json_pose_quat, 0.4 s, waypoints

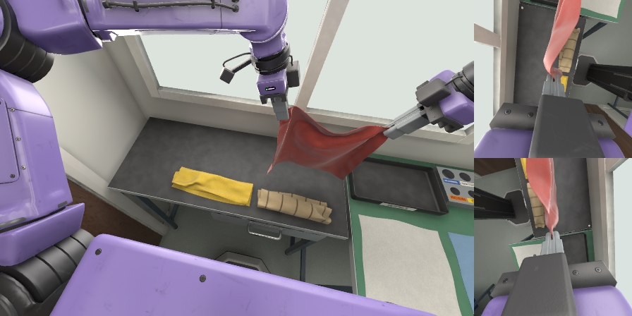R 459 -261 1147, 0 34 -94, 100 -1 0, 2. L 462 -20 1147, 1 -34 -94, -100 1 -1, 2. Base. Head 12 58. Camera 118 14 1478, 52 11 -85, 21 -98 0
{"right": {"position": [0.459, -0.261, 1.147], "rotation": [0.121, -0.700, -0.693, -0.122], "gripper": 0.002}, "left": {"position": [0.462, -0.020, 1.147], "rotation": [0.119, 0.693, -0.700, 0.124], "gripper": 0.002}, "base": [0.000, 0.000, 0.000], "head": [0.211, 1.013]}

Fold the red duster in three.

{"right": {"rotation": [0.120, -0.701, -0.692, -0.123], "gripper": 0.000}, "left": {"rotation": [0.119, 0.694, -0.700, 0.124], "gripper": 0.000}}
